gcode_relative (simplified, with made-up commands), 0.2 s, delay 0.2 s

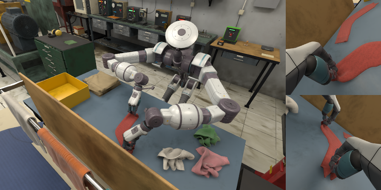R 683 -38 43, 3 2 -100, 99 12 4, 0, tips 22 59 149, 31 69 154, 6 61 151. L 913 125 41, 2 -1 -100, -85 52 -2, 0, tips 22 -57 150, 30 -67 154, 6 -68 153. Base. Camera 1312 462 825, -65 -45 -61, -60 80 5

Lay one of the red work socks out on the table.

T1 G91 G1 X-15.8 Y-3.3 Z-2.3 A0.0 B0.0 C-2.5 S0.0
T2 G91 G1 X-8.6 Y-13.9 Z-1.9 A0.4 B0.3 C-2.6 S0.0
